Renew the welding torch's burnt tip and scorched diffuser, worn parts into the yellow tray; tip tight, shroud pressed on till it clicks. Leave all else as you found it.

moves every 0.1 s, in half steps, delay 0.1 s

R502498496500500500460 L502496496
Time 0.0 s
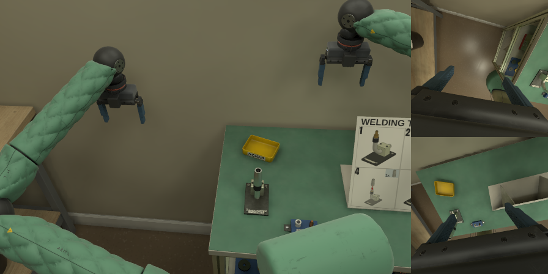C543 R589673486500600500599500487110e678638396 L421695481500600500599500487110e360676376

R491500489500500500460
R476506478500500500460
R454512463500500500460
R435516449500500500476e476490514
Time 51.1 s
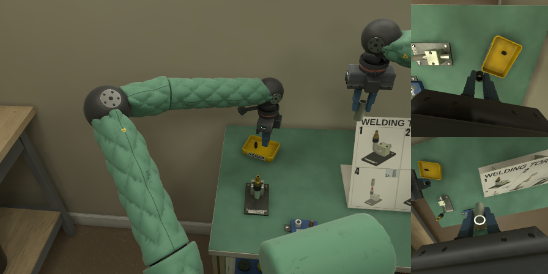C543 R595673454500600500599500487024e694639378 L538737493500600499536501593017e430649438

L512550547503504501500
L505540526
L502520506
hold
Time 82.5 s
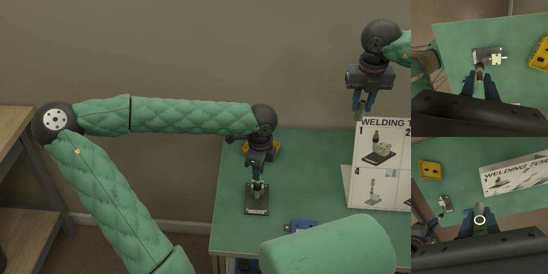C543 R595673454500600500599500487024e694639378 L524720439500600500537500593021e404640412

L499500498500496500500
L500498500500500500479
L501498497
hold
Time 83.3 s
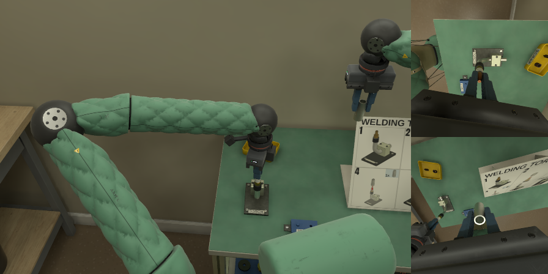C543 R595673454500600500599500487024e694639378 L524720439500600500545500589011e403641413

L501498497500608500500
L501498497500612500500e493548536
L501498497500612500500
L501498497500612500500e495546532
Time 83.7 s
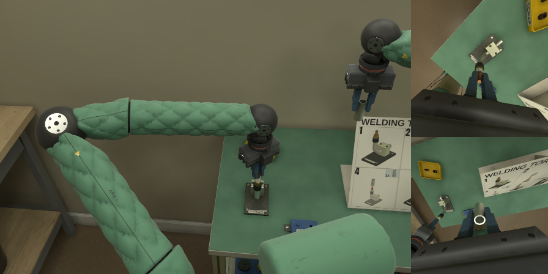C543 R595673454500600500599500487024e694639378 L524720439500600500596500529011e401650418

L501498497500612500500
L501498497500610500500e497544528
L501498497498610501500
L499498496500612500500e502542528
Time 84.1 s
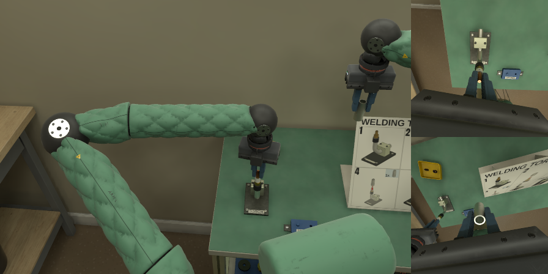C543 R595673454500600500599500487024e694639378 L524720439500600500591500459011e400656422

L501498497500614500500
L499498496500612500500e502540525
L501498497500610500500
L501498497500610500500e503538522
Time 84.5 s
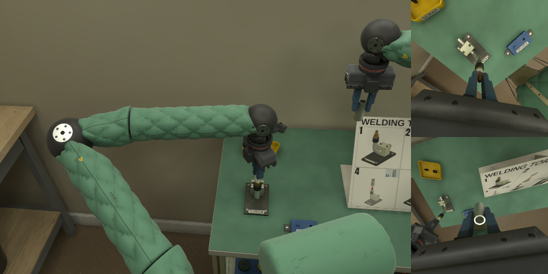C543 R595673454500600500599500487024e694639378 L524720439500600500522500402011e399666428

L499498498500612500500
L499498498500612500500e504538521
L499498498500610500500
L499498498500612500500e506538520
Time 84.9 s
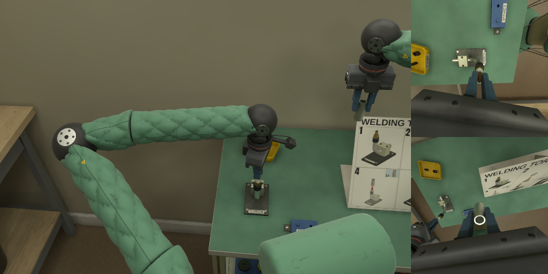C543 R595673454500600500599500487024e694639378 L524720439500600500444500417011e399673431

L499498498500612500500
L499498498500610500500e506538520
L499498498500610500500
L499498498500614500500e508536519
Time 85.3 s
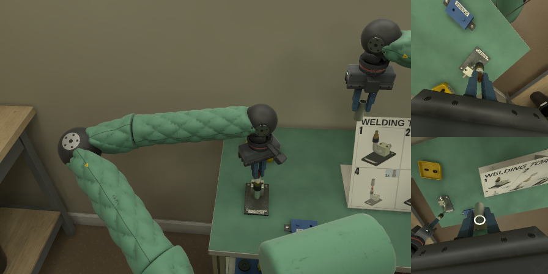C543 R595673454500600500599500487024e694639378 L524720439500600500401500486011e400681435

L501498497500612500500
L501498497500610500500e507536517
L501498497500610500500
L501498497500610500500e508534516
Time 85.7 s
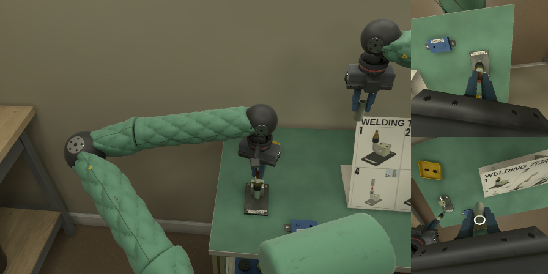C543 R595673455500600500599500487024e694639378 L524720439500600500416500554011e401686437

L501498497500612500500
L501498497500602500500e508536516
L501498497500568500500
hold
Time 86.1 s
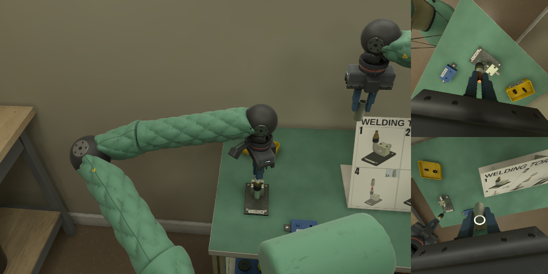C543 R595673455500600500599500487024e694639378 L524720439500600500480500598011e402693440

hold
hold
L501498497500500500510
hold
hold
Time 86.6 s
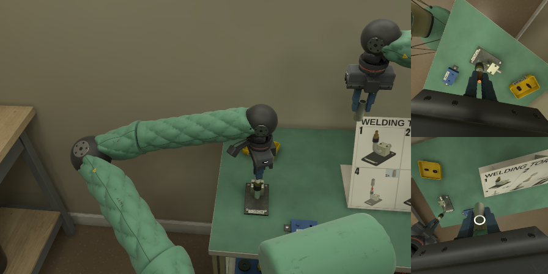C543 R595673454500600500599500487024e694639378 L524720439500600500481500598017e402693440

hold
L501498497500476500500
L501498497500432500500e496484493
L499496498500400500500
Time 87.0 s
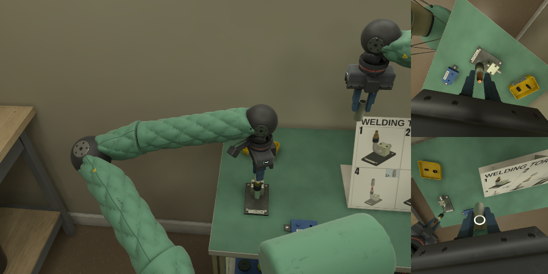C543 R595673454500600500599500487024e694639378 L524720439500600500475500597021e402693440

L499496498502390499500e494472487
L501498497500388500500
L501496497500388500500e498472489
L501496497500390500500
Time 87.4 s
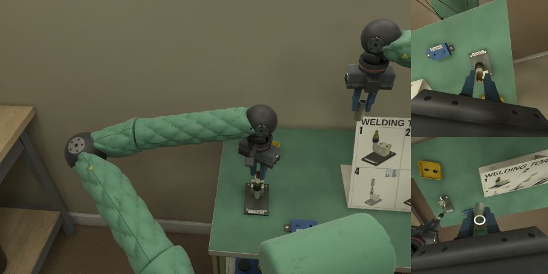C543 R595673454500600500599500487024e694639378 L524720439500600500410500543021e401685437

L499496498500386500500e497474488
L499498498500388500500
L499496498503386501500e498468487
L501498497500388500500
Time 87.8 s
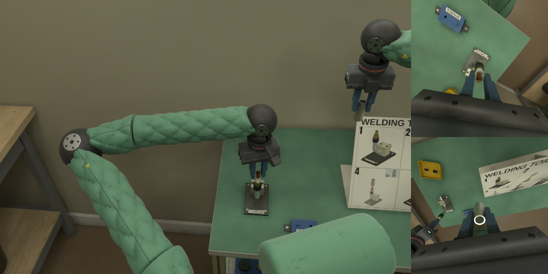C543 R595673454500600500599500487024e694639378 L524720439500600500407500463021e399678433

L501496497500388500500e501470487
L502498499500390500500
L502496499500388500500e504468488
L501498497500390500500
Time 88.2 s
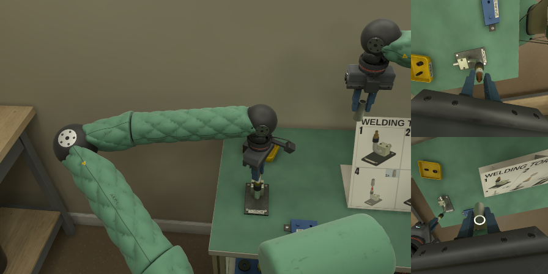C543 R595673454500600500599500487024e694639378 L524720439500600500464500407021e399671430

L501496497501388502500e504466488
L501496497500388500500
L501496497500388500500e503470486
L499498498500386500500
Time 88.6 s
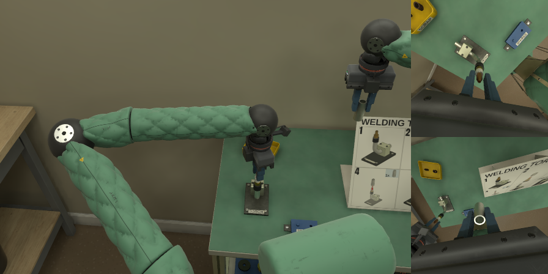C543 R595673454500600500599500487024e694639378 L524720439500600500534500406021e399665427

L499496498500388500500e506466484
L501496497500390500500
L501496497500390500500e509464484
L501498497500388500500
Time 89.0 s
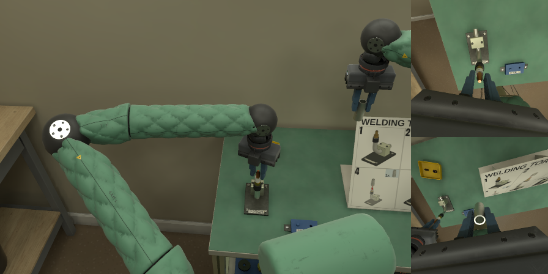C543 R595673454500600500599500487024e694639378 L524720439500600499596500471021e400655422

L501498497503388501500e512462482
L501498497501390502500
L499496498500388500500e513460480
L499496498502390499500
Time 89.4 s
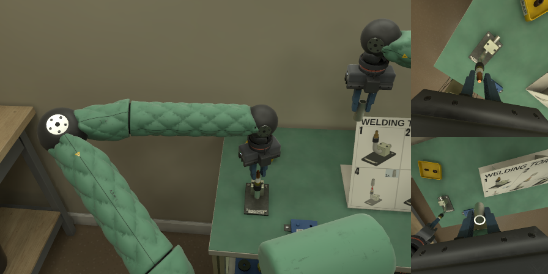C543 R595673454500600500599500487024e694639378 L524720439499600500586501550021e402647416

L501496497502388499500e516456477
L501498497500414500500
L501496497500458500500
L499498498
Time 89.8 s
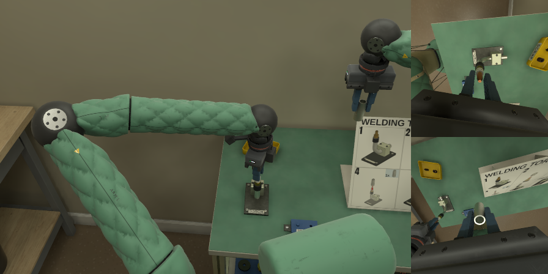C543 R595673454500600500599500487024e694639379 L524720439500600500534500594021e404639412

hold
L499498498500500500479
hold
hold
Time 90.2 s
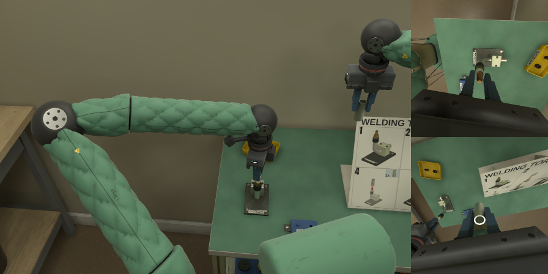C543 R595673455500600500599500487024e694639379 L524720439500600500532500595021e404639412

hold
hold
hold
L501496497500526500500
L501496497500568500500e495532525
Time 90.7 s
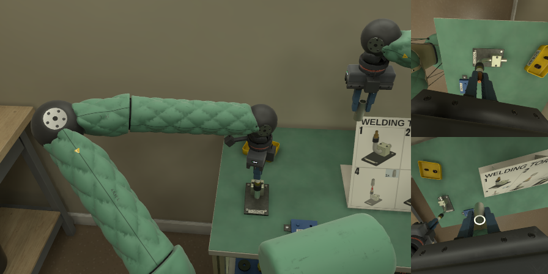C543 R595673454500600500599500487024e694639378 L524720439500600500533500595011e404639412

L501496497500600500500
L501498497500610500500e492548534
L501498497500614500500
L501498497500612500500e495546532
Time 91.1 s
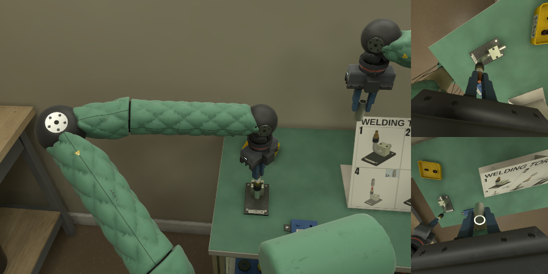C543 R595673455500600500599500487024e694639378 L524720439500600500587500549011e401649418

L501498497499614498500
L501498497500614500500e495544529
L501498497500612500500
L501498497500610500500e500540526
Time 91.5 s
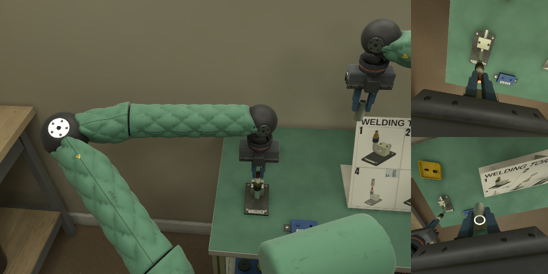C543 R595673454500600500599500487024e694639378 L524720439500600500595500468011e400658423

L499498496500612500500
L499498496500612500500e502540525
L499498496498610501500
L501498497500610500500e504538524
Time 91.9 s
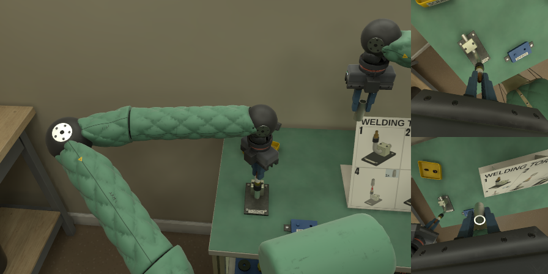C543 R595673455500600500599500487024e694639378 L524720439500600500550500413011e399664426

L501498497500610500500
L499498498500612500500e502538521
L499498498500610500500
L499498498500610500500
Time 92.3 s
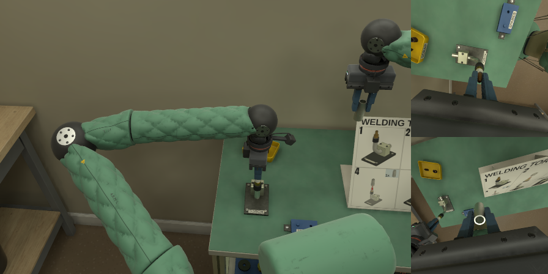C543 R595673454500600500599500487024e694639378 L524721439500600500461500408011e399673431

L499498498500610500500e506538520
L499498498500612500500
L499498498500612500500e505536518
L499498498500612500500
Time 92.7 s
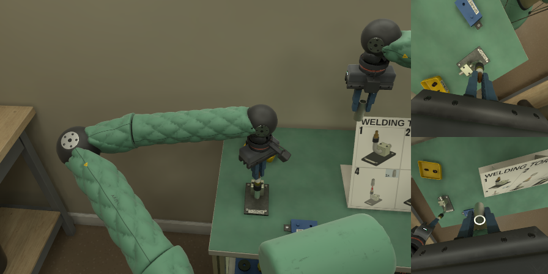C543 R595673454500600500599500487024e694639378 L524721439500600500406500465011e400680434

L499498498500612500500e507534517
L499498498500612500500
L501498497500610500500e507536517
L501498497500614500500
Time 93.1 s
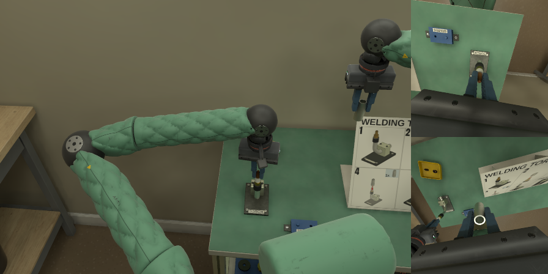C543 R595673454500600500599500487024e694639378 L524721439500600500411500545011e401687437

L501498497500612500500e508534516
L501498497500610500500
L501498497500588500500
L501498497500544500500
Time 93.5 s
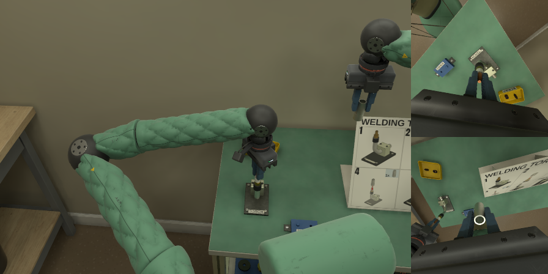C543 R595673454500600500599500487024e694639378 L524721439500600500471500596011e402693440

hold
L501498497500502500500
hold
hold
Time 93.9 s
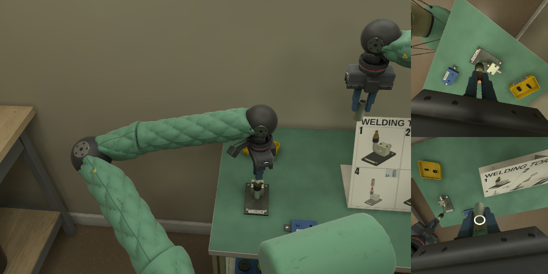C543 R595673454500600500599500487024e694639378 L524721439500600500481500598011e402694440

L501498497500498500510
hold
L501498497500500500500
hold
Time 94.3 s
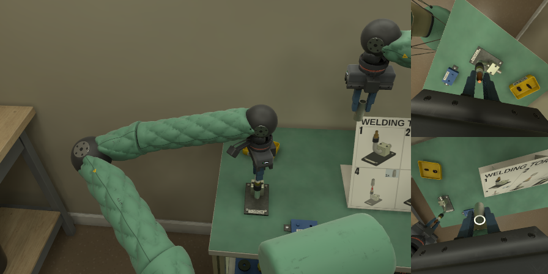C543 R595673454500600500599500487024e694639378 L524721439500600500481500598021e402694440

L501496497500476500500e499494498
L501496497500432500500
L499496498500398500500e495474489
L499498498500390500500
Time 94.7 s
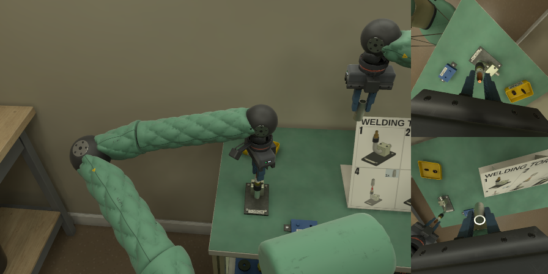C543 R595673454500600500599500487024e694639378 L524721439500600500451500587021e402690439

L501498497502386499500e494472487
L501498497502388499500
L499496498500386500500e497472488
L499496498500390500500
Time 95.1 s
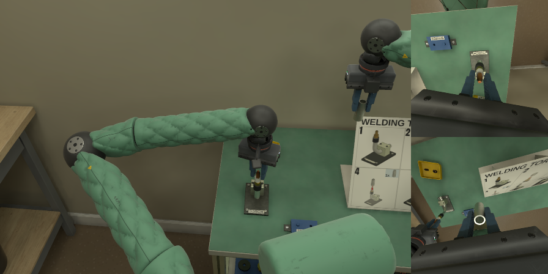C543 R595673454500600500599500487024e694639378 L524721439500600500402500522021e400683436

L501496497500390500500e499470488
L501496497500388500500
L501496497500390500500e501474490
L501498497500388500500
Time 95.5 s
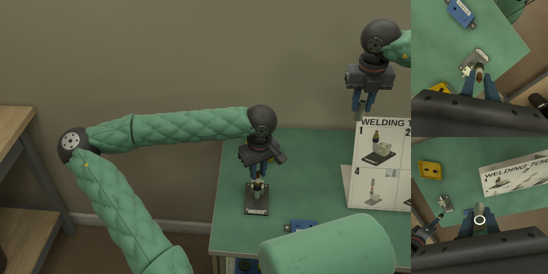C543 R595673454500600500599500487024e694639378 L524721439500600500417500445021e399676432

L502496499500386500500e501468487
L501496497500390500500
L501496497500414500500
L499498498500456500500
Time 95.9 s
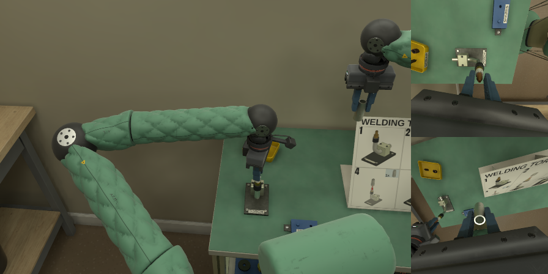C543 R595673454500600500599500487024e694639378 L524720439500600500475500403021e399671430

hold
hold
L501496497500502500479
hold
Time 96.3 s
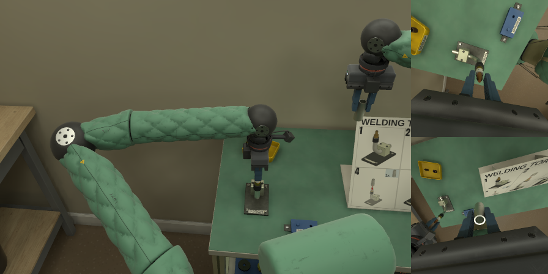C543 R595673455500600500599500487024e694639378 L524721439500600500494500400021e399670429

hold
L501498497
hold
hold
L501498497500524500500e506504506
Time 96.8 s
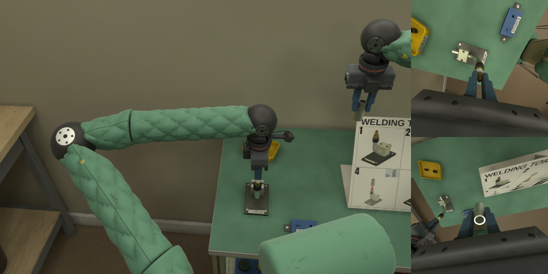C543 R595673454500600500599500487024e694639378 L524720439500600500493500400011e399670429

L501498497500568500500
L501498497500600500500e503534519
L501498497500612500500
L501498497500612500500e507538522
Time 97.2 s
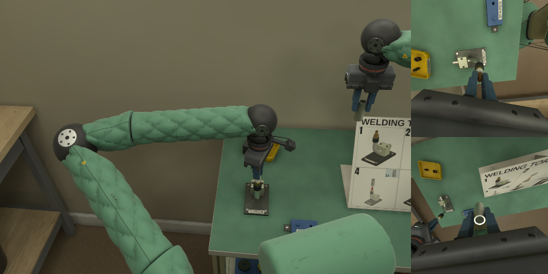C543 R595673455500600500599500487024e694639378 L524720439500600500444500417011e399673431

L501498497500610500500
L501498497500612500500e505536518
L501498497500612500500
L501498497500612500500e505538518
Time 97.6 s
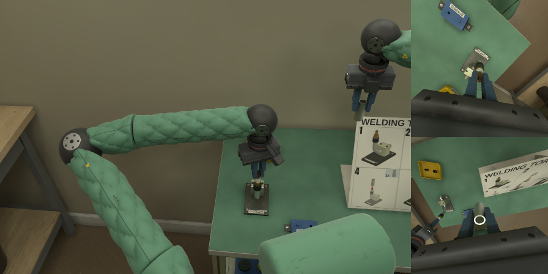C543 R595673454500600500599500487024e694639378 L524720439500600500400500496011e400682435

L501498497500610500500
L501498497500612500500e508538519
L499498496500612500500
L499498496500610500500e506536516
